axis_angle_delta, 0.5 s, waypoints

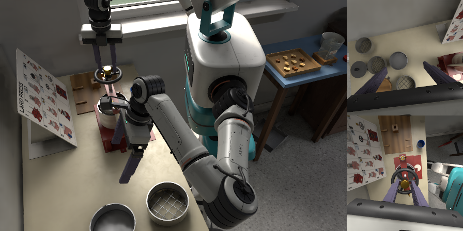R 429 -80 337, 0 1 -100, -100 0 0, 40. L 369 308 312, 34 7 -94, 21 -98 0, 128. Base. Camera 283 798 997, -8 -69 -72, -100 8 4

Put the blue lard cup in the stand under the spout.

right position: -0.1 -0.2 2.8; rotation: -0.60 0.16 0.79 0.4; gripper: 8.0
left position: 0.0 0.0 0.0
base: 0.0 0.0 0.0
